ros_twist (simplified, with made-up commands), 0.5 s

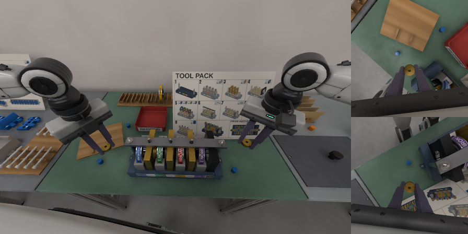R 417 -200 113, 0 0 -100, 46 89 0, 29. L 317 292 108, -1 0 -100, 89 -46 -1, 29. Base. Head 10 46. Camera 150 14 477, 69 12 -72, 17 -99 0

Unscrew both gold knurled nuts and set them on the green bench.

right_twist: {linear: {x: 0.000, y: 0.000, z: -0.174}, angular: {x: -0.01, y: -0.01, z: -0.07}}
right_gripper: {position: 0.000}
left_twist: {linear: {x: -0.001, y: 0.001, z: -0.167}, angular: {x: 0.00, y: -0.01, z: -0.06}}
left_gripper: {position: 0.000}
cmd_vel: {linear: {x: 0.000, y: 0.000}, angular: {z: 0.000}}
head: {pan: 0.00, tilt: 0.00}
